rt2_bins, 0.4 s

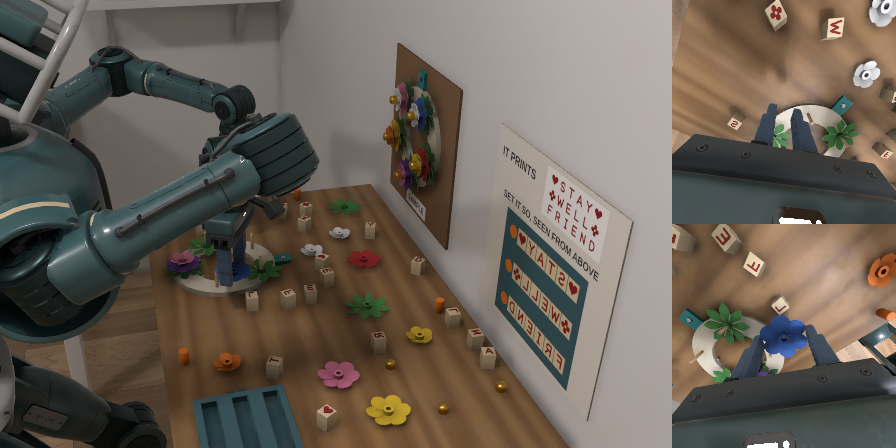R 346 -12 76, -1 0 -100, -61 -79 0, 58. L 443 202 78, 5 1 -100, 21 -98 0, 21. Base. Camera 28 -1060 753, 39 79 -48, 90 -43 1

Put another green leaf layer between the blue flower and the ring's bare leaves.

0 173 170 127 128 127 124 126 204 141 127 131 114 123 206 128 128 128
